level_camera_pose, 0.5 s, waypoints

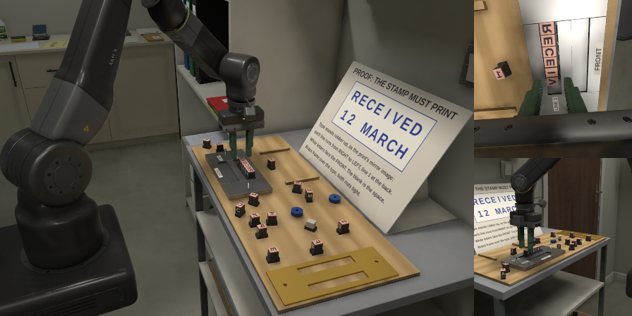R 11 493 979, 0 100 0, -95 1 -31, 30. Base. Camera 554, 0 46 89, 100 0 0
R503623495500600500405501469030 B500500500

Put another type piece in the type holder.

R510621445500600500404500472030
